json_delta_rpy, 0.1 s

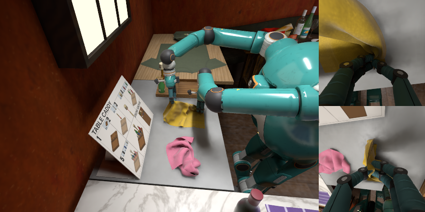R 529 -79 130, -11 18 -98, -2 -98 -18, 0, tips 0 -6 145, 12 7 145, -12 5 146. L 366 -147 19, -1 2 -100, -23 -97 -2, 0, tips 0 8 145, 12 -4 146, -12 -4 147. Base. Camera 484 718 711, 11 -78 -61, -99 -11 -4

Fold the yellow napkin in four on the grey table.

{"right": {"position": {"x": 2.2, "y": 1.0, "z": 4.3}, "rotation": {"roll": -1.4, "pitch": -0.1, "yaw": 0.0}}, "left": {"position": {"x": -4.0, "y": 3.5, "z": 11.6}, "rotation": {"roll": 0.1, "pitch": 0.0, "yaw": 1.0}}}
